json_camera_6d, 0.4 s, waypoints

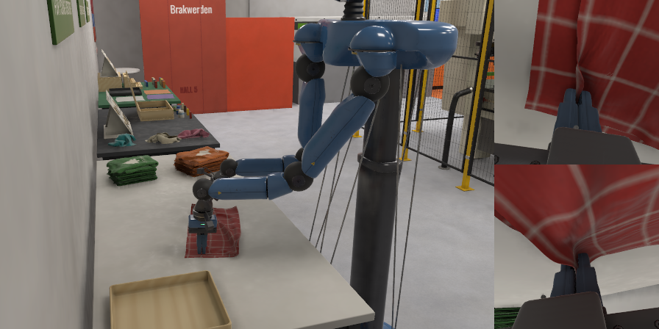R -204 179 1945, -59 74 33, -14 31 -94, 6. L -159 297 1617, -6 95 30, 99 2 16, 5. Base. Camera 800, 0 -95 -31
{"right": {"position": [-0.204, 0.179, 1.945], "rotation": [0.793, 0.604, 0.082, -0.136, 0.307, -0.942], "gripper": 0.006}, "left": {"position": [-0.159, 0.297, 1.617], "rotation": [-0.149, -0.303, 0.941, 0.987, 0.016, 0.161], "gripper": 0.005}, "base": [0.000, 0.000, 0.000]}

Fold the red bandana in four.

{"right": {"position": [-0.205, 0.179, 1.945], "rotation": [0.793, 0.603, 0.082, -0.136, 0.307, -0.942], "gripper": 0.007}, "left": {"position": [-0.151, 0.299, 1.619], "rotation": [-0.149, -0.302, 0.942, 0.987, 0.014, 0.161], "gripper": 0.000}, "base": [0.000, 0.000, 0.000]}
